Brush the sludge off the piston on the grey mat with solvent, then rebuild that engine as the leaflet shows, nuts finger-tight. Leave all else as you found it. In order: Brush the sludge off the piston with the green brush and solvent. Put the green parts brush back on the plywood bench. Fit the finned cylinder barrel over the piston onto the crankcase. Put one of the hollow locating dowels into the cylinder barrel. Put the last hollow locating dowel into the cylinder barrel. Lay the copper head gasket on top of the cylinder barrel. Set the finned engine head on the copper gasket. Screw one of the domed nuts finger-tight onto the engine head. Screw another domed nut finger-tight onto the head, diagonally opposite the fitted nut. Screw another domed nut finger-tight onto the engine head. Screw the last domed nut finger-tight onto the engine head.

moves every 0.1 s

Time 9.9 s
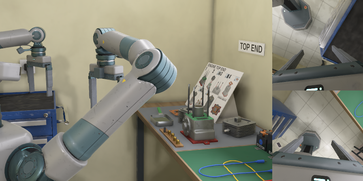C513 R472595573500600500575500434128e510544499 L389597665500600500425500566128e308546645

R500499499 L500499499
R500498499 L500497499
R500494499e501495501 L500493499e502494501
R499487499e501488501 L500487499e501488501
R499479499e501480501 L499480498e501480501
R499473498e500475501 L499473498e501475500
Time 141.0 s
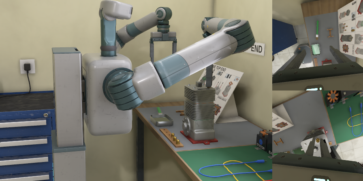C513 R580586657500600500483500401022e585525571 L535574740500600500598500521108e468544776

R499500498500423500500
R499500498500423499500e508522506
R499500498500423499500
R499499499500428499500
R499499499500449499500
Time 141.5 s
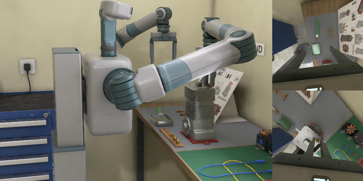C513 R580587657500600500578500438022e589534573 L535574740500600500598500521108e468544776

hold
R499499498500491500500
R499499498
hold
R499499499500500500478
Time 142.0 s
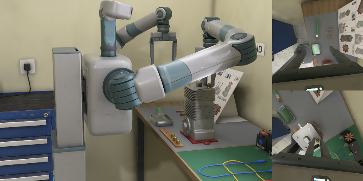C513 R580587657500600500586500450022e590536573 L535574740500600500598500521108e468544776

R499499499500502500500
R499499499500505500500
R499499499500518500500
R499499499500536500500e497491499
R499499499500553500500
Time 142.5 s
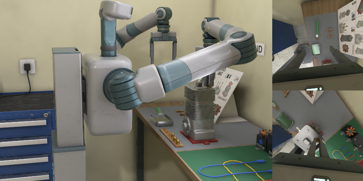C513 R580587657500600500577500436013e589535573 L535574740500600500598500521108e468544776

R499499499500564500500e493481497
R499499499500569500500
R499499499500572500500
R499499499500573500500
R499499499500573500500e490478499
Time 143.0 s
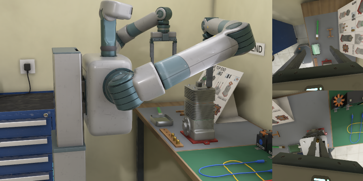C513 R580587656500600500481500402013e586527572 L535574740500600500598500521108e468544776

R499499499500572500500
R499499499501572500500
R499499499501572500500
R499499499501573500500e487477501
R499499500500573500500
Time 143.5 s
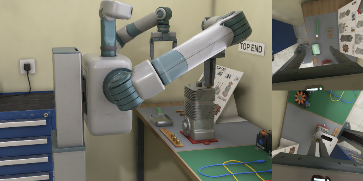C513 R580587656500600500410500456013e582518571 L535574740500600500598500521108e468544776

R499499500500573500500
R499499500500572500500e482474504
R499499500500572500500
R499499500500572500500
R499499500500573500500
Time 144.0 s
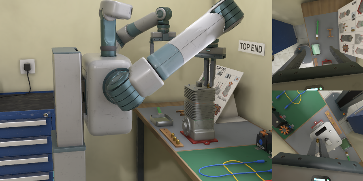C513 R580587656500600500416500555013e574507572 L535574740500600500598500521108e468544776

R499499500500573500500e477474509
R499499500500573500500
R499499500500572499500
R499499500500572499500
R499499500500572500500
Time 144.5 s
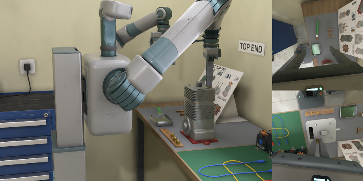C513 R580587656500600500514500599013e564496576 L535574740500600500598500521108e468544776

R499499500500573500500e468476518
R499499500500559500500
R499499499500538499500
hold
hold
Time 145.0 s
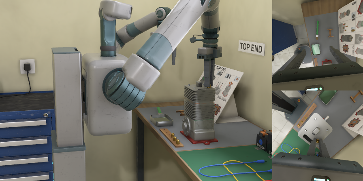C513 R580587657500600500569500572015e554489581 L535574740500600500598500521108e468544776

hold
hold
R500499499500500500513
hold
hold
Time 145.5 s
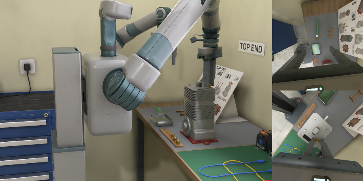C513 R581587657500600500570500571028e554489581 L535574740500600500598500521108e468544776

hold
R498496498500499500500
R498483498500495500500
R495470498501488500500
R486463498501470500500
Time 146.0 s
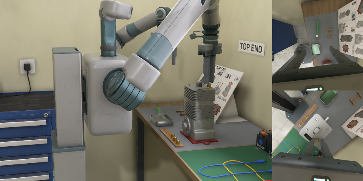C513 R580583657500600500566500575028e554488579 L535574740500600500598500521108e468544776

R475466496500453500500
R464474495500440500500
R458482494500435500500
R455490495500433500500e513508487
R454497494500433500500
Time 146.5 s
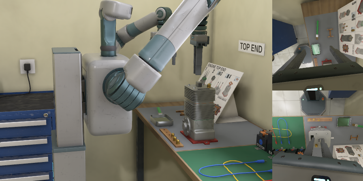C513 R565573655500600500484500599028e557489572 L535574740500600500598500521108e468544776

R455505495500433500500
R457513495500433500500
R462523496500433500500
R468531496500433500500e529531508
R475538496500433500500e531536511
